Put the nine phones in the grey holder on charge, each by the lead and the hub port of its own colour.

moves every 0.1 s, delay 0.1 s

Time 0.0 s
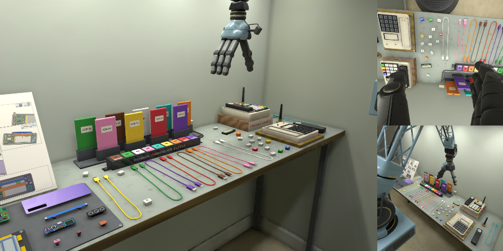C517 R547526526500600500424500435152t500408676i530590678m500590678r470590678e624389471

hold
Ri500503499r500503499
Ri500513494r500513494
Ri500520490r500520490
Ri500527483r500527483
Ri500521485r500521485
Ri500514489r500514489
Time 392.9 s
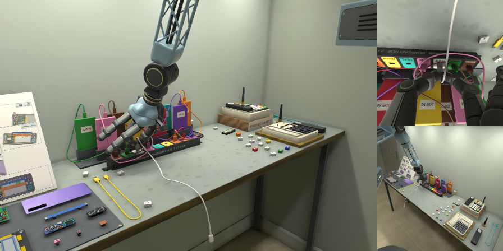C517 R457586479465588532426495433001t500488675i530624657m500512678r470626655e525424419

Rt500503501
Rt500504501
Rt500505500m500493498
Rt500505499m500491497
hold
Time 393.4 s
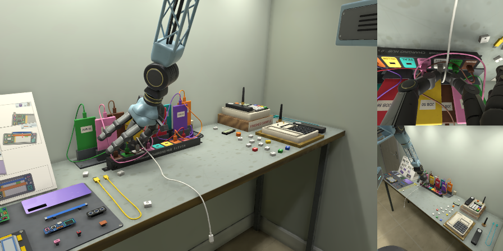C517 R457586480465588533426495433001t500490676i530624657m500513679r470626655e525424418

hold
R502509500500499502500
R503510500499498504500
R503511500499499503500e505505516
R502512500
R500509500
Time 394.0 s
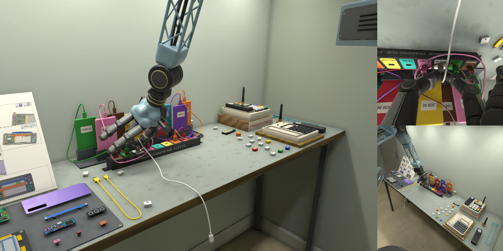C517 R458587480461586532427492432000t500490676i530624657m500514679r470626655e526424422

R500510500
hold
hold
hold
R500504500
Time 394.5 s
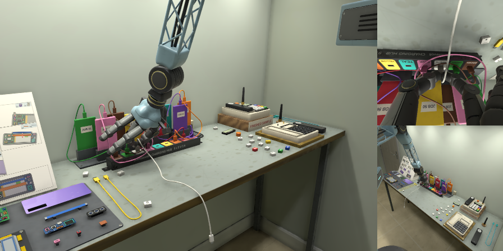C517 R458587480461586532427492432000t500490676i530624657m500514678r470626655e526424423

R500499500
R500499501
hold
Rt500500498m500491497
Rt500498497
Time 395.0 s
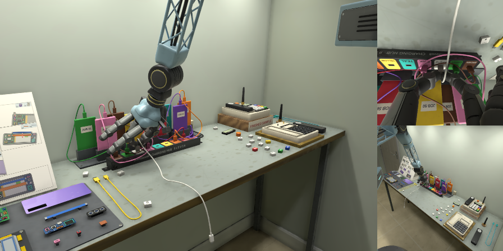C517 R458587480461587531427492432001t500490676i530624657m500514679r470626655e527424423

Rt500496498m500500499
Rt500494499m500504499
Rt500494501
Rt500498502m500505500
Rt500501502
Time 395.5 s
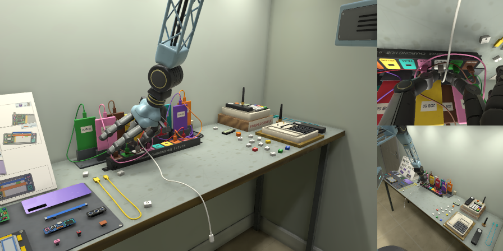C517 R458587480461587531427492432007t500485674i530624657m500515678r470626655e527424423

Rm500502501
Rt500501500
hold
Rt500499500m500499500
Rt500499500m500499499
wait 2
R503494498
R505489496
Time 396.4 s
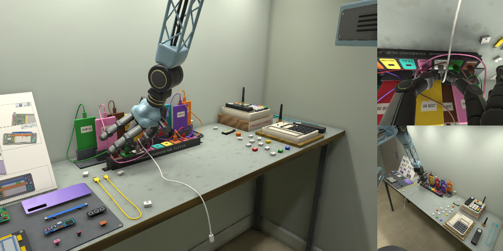C517 R458587480461587532427492432011t500483676i530624657m500518678r470626655e527424423

R508482493
R510479492
R510477492
R509480493
R506488495500500500500
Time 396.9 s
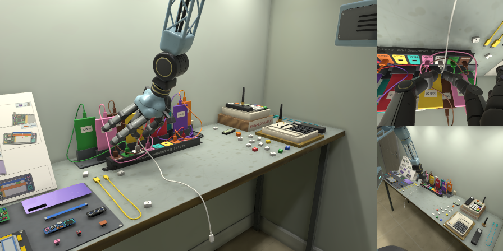C517 R463577476461587532427492432011t500483676i530624657m500518678r470626655e529414421

hold
R500500500
hold
Rt500493499m500504499
Rt500494499
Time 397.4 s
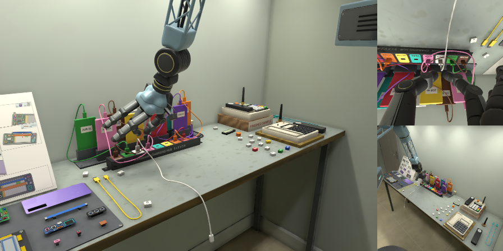C517 R463575475461587532427492432011t500483676i530624657m500518678r470626655e530411420

Rt500493499m500505500
Rt500491500m500506501
Rt500490501m500507501
Rt500492501m500506501
Rm500505500
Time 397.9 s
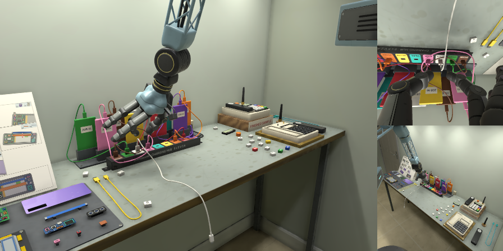C517 R463575475461587532427492432032t500471676i530624657m500527678r470626655e530411419

Rt500497500
hold
hold
R510501490
R520503478
R529505466
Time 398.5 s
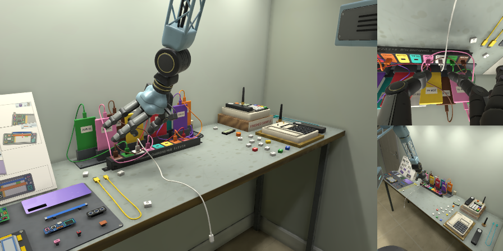C517 R464575474461587531427492432040t500467676i530624657m500530678r470626655e530410419

R534506460
R539508455e496493477
R541508454e495494475
R541508453e494497473
R540509453e493500472
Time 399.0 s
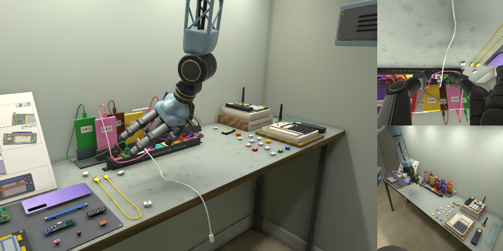C517 R483578453461586531427492432040t500467676i530624657m500530678r470626655e528406408

R540510453e492504472
R541511453e491507471
R540512453500500498500e491510471
R539515454499501497500e491513471
R538519455499501497500e489518470
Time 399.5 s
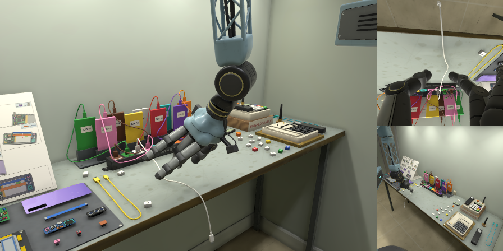C517 R504583429461587531427492432040t500467676i530624657m500530678r470626655e524408393

R537524457499501496500e488524472
R532534463498501496500e486533477
R525544472498502496500e485544483
R516551483498501496500e486550491
R507551493499501497500e489550500
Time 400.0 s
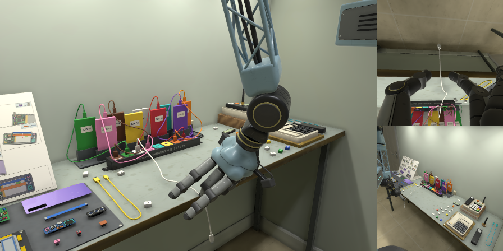C517 R521599408468590530425495434040t500467676i530624657m500530678r470626655e518424380

R500544501499500498500
R496533505499500498500
R496517505
R498505502
hold
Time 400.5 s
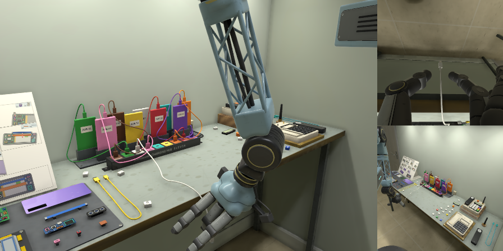C517 R522619408472591529424497435040t500467676i530624657m500530678r470626655e514443381

hold
hold
R499504500499502497500
R498509499498504493500
R496512499497506490500
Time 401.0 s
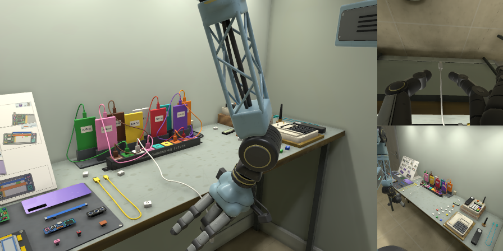C517 R522620408475592529423499436040t500467676i530624657m500530678r470626655e514443381

R495512500497507487500
R493511502497507487500
R492509503497506489500
R493506506498504493500
R495502508
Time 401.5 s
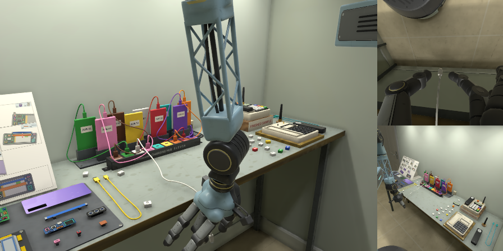C517 R519626409495596526418511444040t500467676i530624657m500530678r470626655e514444374

R497500505
hold
R500500500
hold
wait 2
Rt500506501m500496501
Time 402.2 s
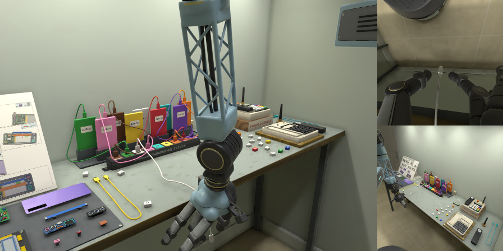C517 R518626411498597526417513445040t500467676i530624657m500530678r470626655e514445374

hold
Rt500507501m500496501
Rt500508500m500496501
Rt500509500m500495501
Rt500509499m500494500
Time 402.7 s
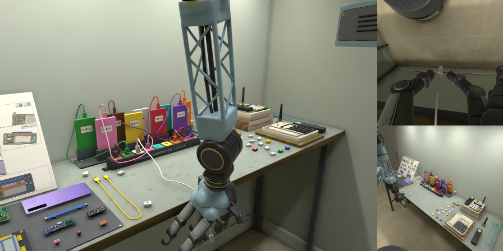C517 R518626411498597526417513445026t500476677i530624657m500525679r470626655e514445374

Rt500510499m500493499
Rt500510498m500493498
Rm500493499
Rt500504499m500494499
Rm500494499
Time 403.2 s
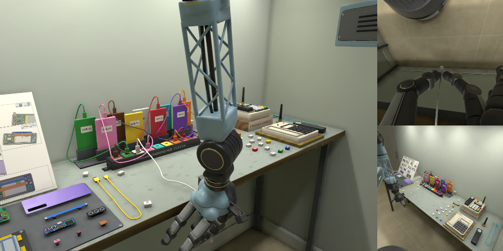C517 R518626411498597526417513445005t500488675i530624657m500516678r470626655e514445374

Rm500494499
R501497499m500493498
R505486495t500502499m500492497
R508472490500499500500t500503499m500491496
R511457487500498501500t500504499
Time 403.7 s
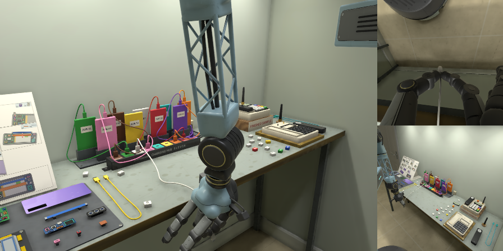C517 R519623409498597526417513445000t500488675i530624657m500512678r470626655e514443373

R510446488501497501500t500505498
R506439493501497501500t500506498m500491496
R502436499501497501500
R497436506501496502500
R493436510501496502500
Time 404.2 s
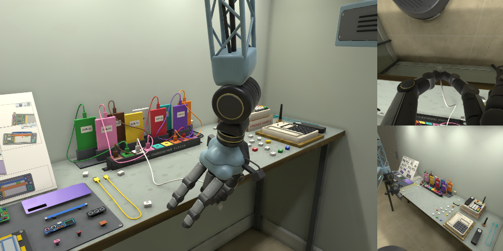C517 R522593406493596526420511441000t500489675i530624657m500511678r470626655e521415369

R491436512501496501500
R489436514502496501500
R488437516502496502500
R486438517502495502500
R483440520502495502500
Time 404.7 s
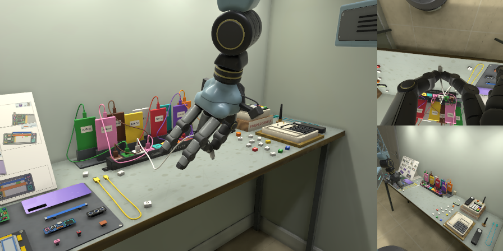C517 R516560413487595527425509435000t500489675i530624657m500511678r470626655e537384367

R480442522502496502500
R476445525502496502500
R473447528502496502500
R470450531502496502500
R467454533502497501500e516485504
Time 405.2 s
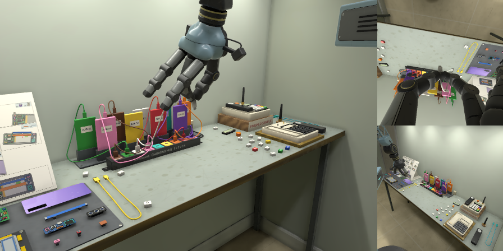C517 R506533424482594529430508429000t500489675i530624657m500511678r470626655e556364367

R464459535502497501500e508492507
R460465537501497502500e501497512
R456474540501498502500e493505518
R454483542e485513522
R452495543e476521525
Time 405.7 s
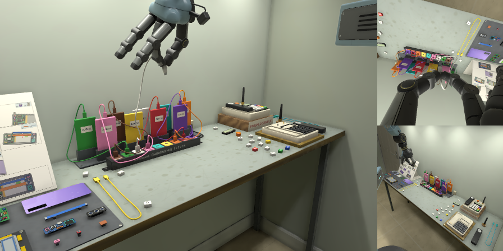C517 R486513442478593529434508426000t500489675i530624657m500511678r470626655e559360373

R451504543e471528527
R454514544501499501500e468533531
R459520546e470536534
R466525550e473537539
R474528553e477538542
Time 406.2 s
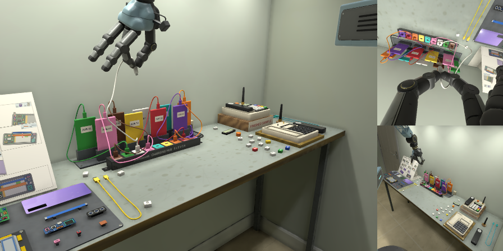C517 R460517468478593530434509425000t500489675i530624657m500511678r470626655e544375388

R484531555e482537545
R491534555
R497536555
R501538554
R505538548
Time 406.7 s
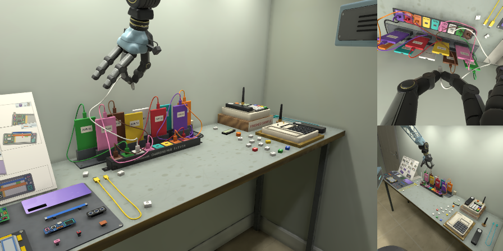C517 R453532493478593530434509425000t500489675i530624657m500511678r470626655e535395411

R508537540
R510531530e499525527
R509525521
R506514511
hold
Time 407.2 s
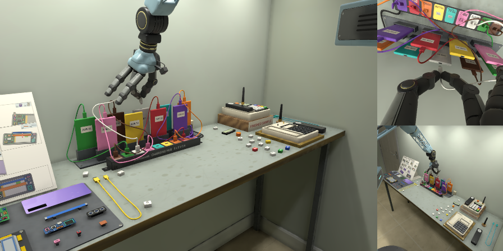C517 R456550513478593530434508425000t500489675i530624657m500511678r470626655e533411427

hold
hold
hold
R500502501498505503500
R501504501496510507500
